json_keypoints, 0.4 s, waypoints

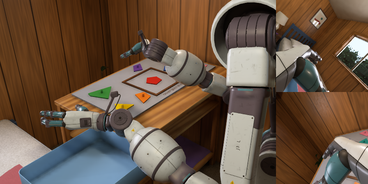R 687 -162 275, 89 6 -45, 6 -100 0, 56, tips 22 4 153, 21 106 155, 8 55 93. L 632 385 239, 95 -26 -18, -29 -94 -16, 119, tips 21 13 152, 30 -130 154, 6 -130 154. Base. Camera -173 1083 865, 48 -73 -48, -85 -53 -4
{"right": {"points": [580.6, -169.0, 329.2, 685.0, -123.8, 275.2, 689.9, -200.0, 275.0], "thumb": [21.7, 3.7, 153.2], "index": [21.4, 106.2, 154.5], "middle": [8.3, 54.7, 92.9]}, "left": {"points": [518.3, 415.9, 260.2, 612.0, 319.1, 227.4, 652.2, 450.3, 249.8], "thumb": [21.3, 13.5, 151.9], "index": [29.9, -129.6, 153.6], "middle": [5.8, -130.1, 154.5]}, "base": [0.0, 0.0, 0.000]}

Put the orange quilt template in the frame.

{"right": {"points": [564.3, -133.1, 266.6, 666.5, -142.8, 198.9, 646.3, -193.2, 197.3], "thumb": [21.7, 21.3, 152.9], "index": [21.3, 94.4, 154.5], "middle": [8.3, 54.7, 92.8]}, "left": {"points": [518.2, 416.6, 260.0, 611.8, 319.7, 227.3, 652.2, 450.8, 249.6]}, "base": [0.1, 0.3, 0.000]}
